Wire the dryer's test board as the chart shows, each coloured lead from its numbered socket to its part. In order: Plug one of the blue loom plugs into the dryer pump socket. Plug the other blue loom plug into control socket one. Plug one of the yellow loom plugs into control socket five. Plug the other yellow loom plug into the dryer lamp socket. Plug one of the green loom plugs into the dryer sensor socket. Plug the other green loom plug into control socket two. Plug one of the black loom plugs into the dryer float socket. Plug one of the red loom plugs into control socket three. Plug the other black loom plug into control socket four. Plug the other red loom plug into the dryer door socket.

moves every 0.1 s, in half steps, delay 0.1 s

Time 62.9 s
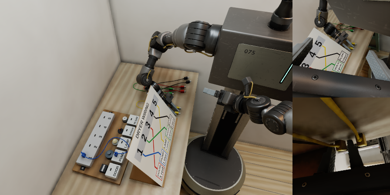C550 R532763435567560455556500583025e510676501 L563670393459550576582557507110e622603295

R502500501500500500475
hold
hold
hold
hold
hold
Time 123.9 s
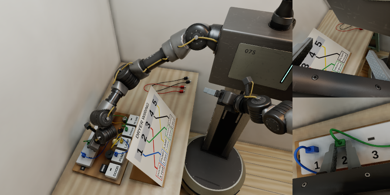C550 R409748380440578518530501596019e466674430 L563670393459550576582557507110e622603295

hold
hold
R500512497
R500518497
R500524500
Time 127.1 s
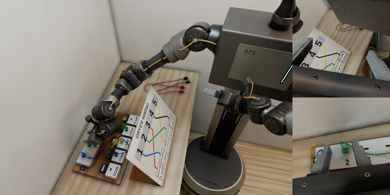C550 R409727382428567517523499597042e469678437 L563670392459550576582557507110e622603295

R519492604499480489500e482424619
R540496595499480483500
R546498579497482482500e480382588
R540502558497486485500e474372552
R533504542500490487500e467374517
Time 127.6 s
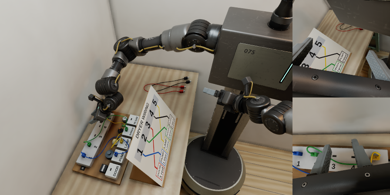C550 R414725407432574504505499600042e464656467 L563670393459550576582557507110e622603295

R530504536500490487500e464356480
R532506530499490486500e462346446
R543506539499488483500e471346427
R557504562499486480500
R568502580500484476500
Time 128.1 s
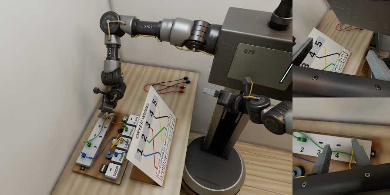C550 R422726416440580498496500600042e456619460 L563670393459550576582557507110e622603295

R580506585501482472500
R586508585502482470500
R588510582502484470500
R591514576503488469500
R593516573505490467500
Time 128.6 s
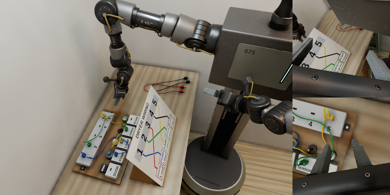C550 R444728438463593491480502598042e457601454 L563670393459550576582557507110e622603295

R595516571506490468500
R600518571507492467500
R601520569509494465500
R603520568509496465500
R603520565509496465500
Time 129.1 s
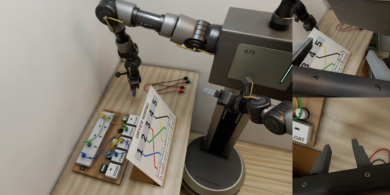C550 R469733456492600494474503596042e457602457 L563670393459550576582557507110e622603295

R604520563512498465500
R606520560513498464500
R606520557513500464500
R605522556512500465500
R606522555512502465500
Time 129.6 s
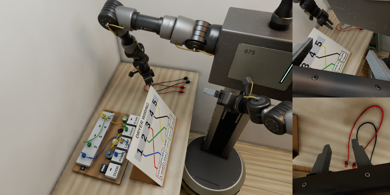C550 R496738472524597504473503596042e457612462 L563670393459550576582557507110e622603295

R608522556513502464538
R608520556513502464500
R607520553513500464500
R606520552512500465500
R604520551512502465500
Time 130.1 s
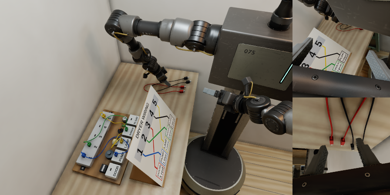C550 R522743485551585512475502597058e460629471 L563670393459550576582557507110e622603295

R603518549512502465500
R591516544509500468500
R572512536508500475500
R549508523506500484500
R525504511502500491500
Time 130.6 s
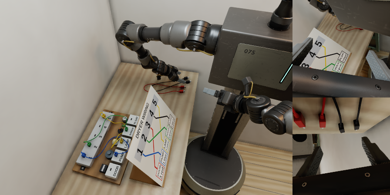C550 R548748498574565518476501597080e469647480 L563670393459550576582557507110e622603295

R507500504
hold
hold
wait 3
R499500502
hold
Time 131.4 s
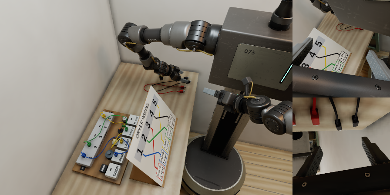C550 R552749500578560519476501597080e470650481 L563670393459550576582557507110e622603295

hold
hold
R511522502502500501460
R523544504503500500460
R527552505501502498460
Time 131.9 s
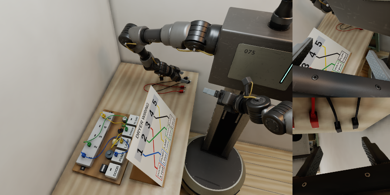C550 R553751500577560519476500597074e471651482 L563670393459550576582557507110e622603295

R524550505500502500468
R522542506
R517534504
R510520504
hold
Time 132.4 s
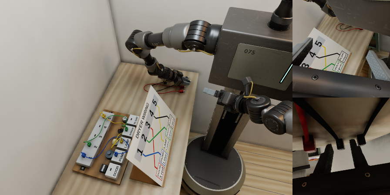C550 R559763502578560518477500597034e478663484 L563670393459550576582557507110e622603295

hold
R498500499500498500466
hold
hold
hold
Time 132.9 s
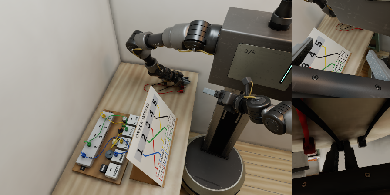C550 R559763502578560519476500597012e479664484 L563670393459550576582557507110e622603295

R500496500
R496480499
R490462496
R485448495
R485446495
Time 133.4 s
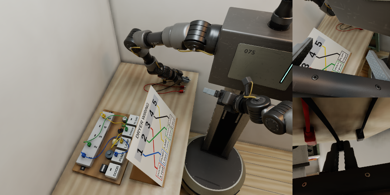C550 R558758501578560519476500597012e476660484 L563670393459550576582557507110e622603295

R490464496
hold
R502498501
hold
hold
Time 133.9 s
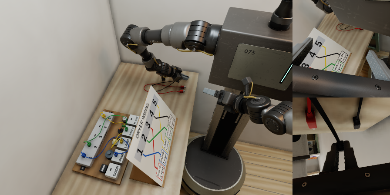C550 R556752501578560519476500597012e473654483 L563670393459550576582557507110e622603295

hold
R477492490496494507500
R450482478495486515500
R427472468493480520500
R416466462490476523500
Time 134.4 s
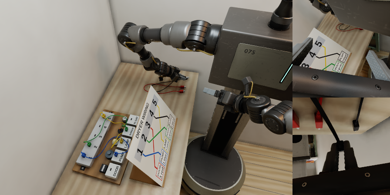C550 R549749498572566522470500595012e470650481 L563670393459550576582557507110e622603295

R406464459488472524500
R405464457485472524500
R406464459485472524500
R405462457485472524500
R400462456483472522500
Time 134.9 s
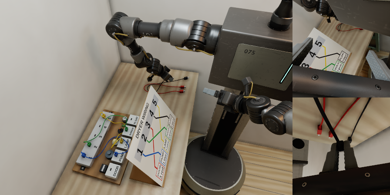C550 R525740488549582529447502585012e460630471 L563670393459550576582557507110e622603295

R400462456482472521500
R400462456480472523500
R396462458482472524500
R395460459480474523500
R393460458480474523500
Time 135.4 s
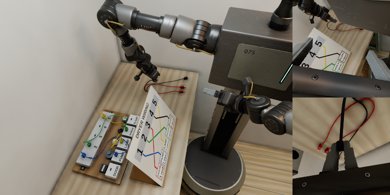C550 R498730477524594524427501568012e457608460 L563670393459550576582557507110e622603295

R396462458480474523500e510430467
R397466451478476523500
R407474443475478523500
R418486432473478522500
R436502421472480520500
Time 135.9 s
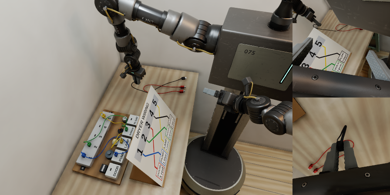C550 R472721464501600508414497551012e459590453 L563670393459550576582557507110e622603295

R454516410469482518500
R470530400466484515500
R484540396464484514500
R493544398465486512500
R498542408465488510500
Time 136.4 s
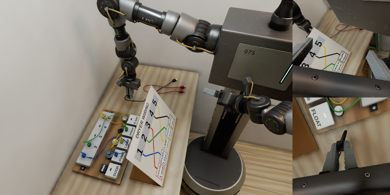C550 R462728439487597478407497538012e459596460 L563670393459550576582557507110e622603295

R502544418467488508500
R505546430469488505500
R506548450479492503500
R505546470489498501500
R505528485
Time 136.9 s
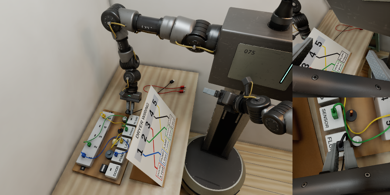C550 R462740421486588454405500530012e458617467 L563670393459550576582557507110e622603295

R502510494500500500500
hold
hold
R487498518
R471498536
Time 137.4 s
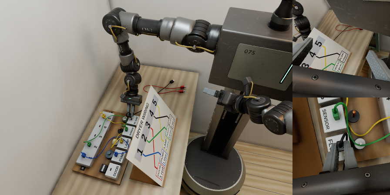C550 R463742420486587453405500530012e458622468 L563670393459550576582557507110e622603295

R462504547
R464512545
R474522533
R489526519
R503516503
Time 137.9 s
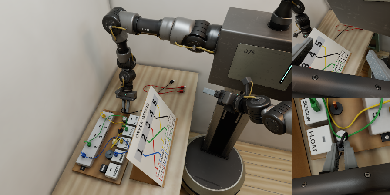C550 R454745430486587453405500530012e459622468 L563670393459550576582557507110e622603295

R512502492
R520490477
R526486467
R530490460
R531494458
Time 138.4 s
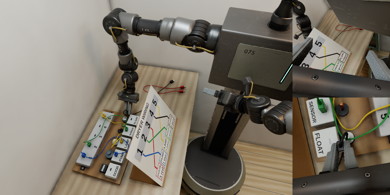C550 R459745425485587454405500530012e459623468 L563670393459550576582557507110e622603295

R523498470
R513500485
hold
hold
hold
R500500500
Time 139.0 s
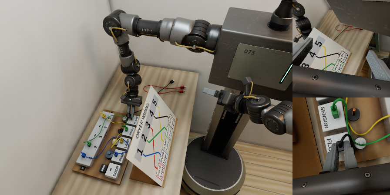C550 R463745420486587454405500530012e459624468 L563670393459550576582557507110e622603295

R500504500
R500508500
R501512498
R503510497
R504506498
R503504497
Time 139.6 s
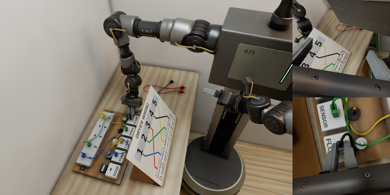C550 R463747420486587454405500530012e459627469 L563670393459550576582557507110e622603295

R500504494497498500500
R500504494493498502500
R501504496487500502500
R501504498483500504500
R502506501479500506500
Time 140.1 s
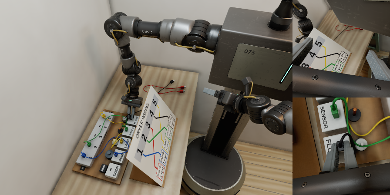C550 R463747420484585450404500529012e459628469 L563670393459550576582557507110e622603295

R502506501483500504500
R502508501
R501506498497500500500
R502504501
hold
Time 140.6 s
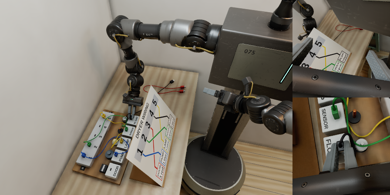C550 R463748420482578441404500529012e460634471 L563670393459550576582557507110e622603295

hold
R501510498
R500518500
R500522500
R500524500
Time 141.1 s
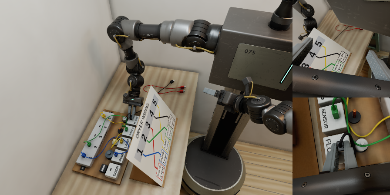C550 R463748420481578440404500530012e461635471 L563670393459550576582557507110e622603295

R500520500
hold
R500512500
R500504500
R500500500
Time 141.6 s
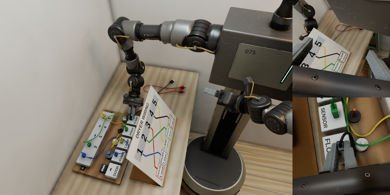C550 R463749420481578440404499530012e461636471 L563670393459550576582557507110e622603295

R500496500
R502494501
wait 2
R502494501500500500510
R502494501500500500509
hold
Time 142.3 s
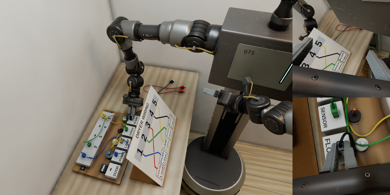C550 R463749420482579441404500529012e461635471 L562670393459550576582557507110e622603295

hold
R502490507500500500509
R501472520
R499454531
R498444536
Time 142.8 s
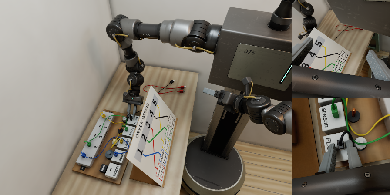C550 R463746422482578441404500530029e460632471 L563670393459550576582557507110e622603295

R496436539500500500512
R490424542501502498500
R500434552509508492500
R525466569524518481500
R552500577533528471500
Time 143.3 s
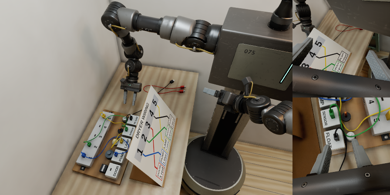C550 R462729433482581444405501532042e458614466 L563670393459550576582557507110e622603295

R567522576534532466500
R573530571534534463500
R576532571533534462500
R576528568533534462500
R577524567533534462500
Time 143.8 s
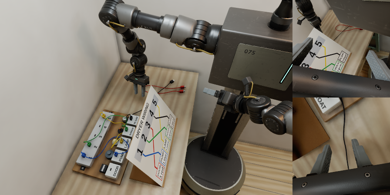C550 R477733450495595470418513556042e458609463 L563670393459550576582557507110e622603295

R578520565533532462500
R580518566531532461500
R581516565531532461500
R584516565530534460500
R582516561528534458538
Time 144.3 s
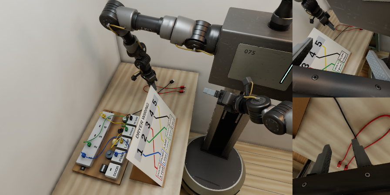C550 R499739469526596497448517584042e457614464 L563670393459550576582557507110e622603295

R585516558528534458500
R588518555525536458500
R590520549523536459500
R588520542520536462500
R578520533515532468500
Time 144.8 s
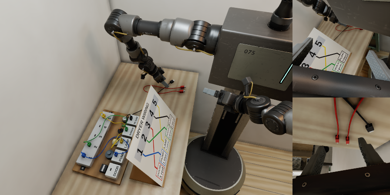C550 R522743484560580503483509598074e460628471 L563670393459550576582557507110e622603295

R555514521510524477500
R526506509
hold
R501500498
hold
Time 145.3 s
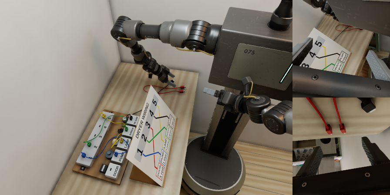C550 R533746489573568497501503600080e464638476 L563670393459550576582557507110e622603295

R511508502501496496460
R530524505502490491460
R546536505505486488460
R551542505506486487461
R544544504505488488500
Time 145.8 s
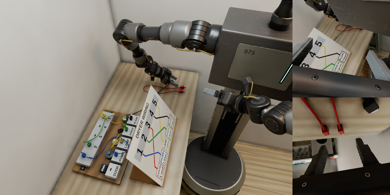C550 R537749489576565501496502600058e466644478 L563670393459550576582557507110e622603295

R534544503
R524540502
R519536503
R511526502
R506512500
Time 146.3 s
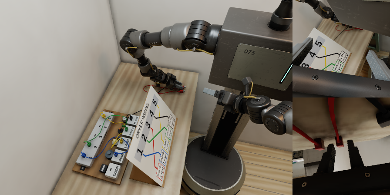C550 R547761490580560508490500600026e472658479 L563670393459550576582557507110e622603295

hold
hold
R502500501500500500474
R502500501
hold
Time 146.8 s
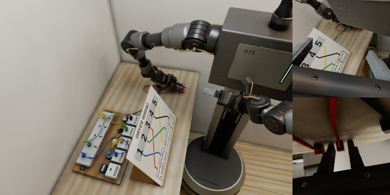C550 R548763490579560508490500599026e473660480 L563670393459550576582557507110e622603295

hold
hold
hold
R498496499
R494480498
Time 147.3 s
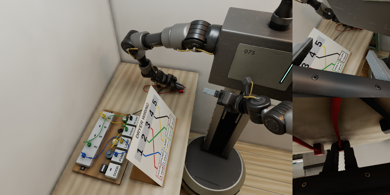C550 R548763490579560508490500600012e473660480 L563670393459550576582557507110e622603295

R490462499
R484448500
R484446497
R490464499
R497486500
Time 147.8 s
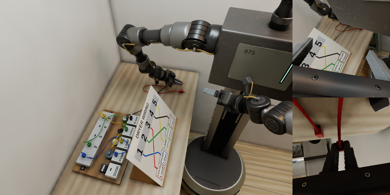C550 R545752490579561508490500599012e468651479 L563670393459550576582557507110e622603295

hold
hold
R474492493501498508500
R444484486500498518500
R413474478499496528500
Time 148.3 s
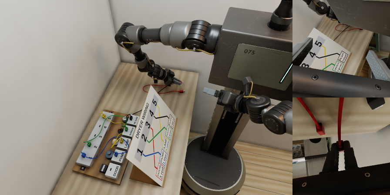C550 R541751489577564509489500599012e467648478 L563670393459550576582557507110e622603295

R399470476500496534500
R389466475501496538500
R388466474501496538500
R386464473500496537500
R388464474500498537500
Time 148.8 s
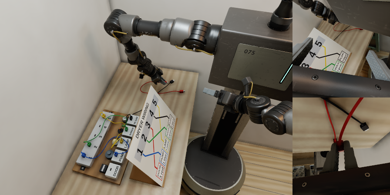C550 R514742483553584512486495599012e459626469 L563670393459550576582557507110e622603295

R386464473501498538500
R387464471501496538500
R384464472501494538500
R384464472500494537500
R386466470498492536500
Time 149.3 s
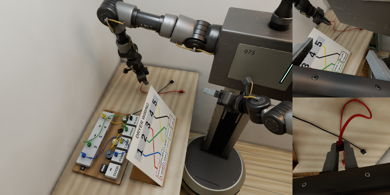C550 R484733476522597514485489598012e457605460 L563670393459550576582557507110e622603295

R386466467498490536500
R384468466498486536500e505458476
R384468463496484536500
R386470460494482534500
R386470457492478530500
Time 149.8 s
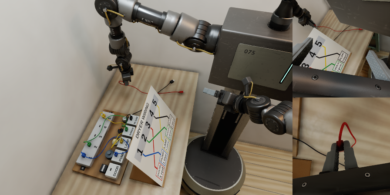C550 R453724467489599512479486597012e459593454 L563670393459550576582557507110e622603295

R395474454491474529500
R403478450491470526500
R418486442488470524500e499504504
R430492434486468519500e496512505
R446498425486466517500
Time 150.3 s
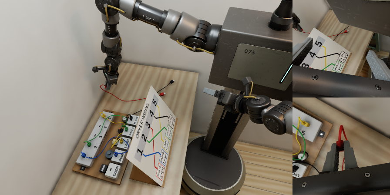C550 R428719454465594498459487590012e460590454 L563670393459550576582557507110e622603295

R461504414487464515500
R482512405488464511500
R497518397486462507500
R512524389487462502500
R520528388490462502500e489548506
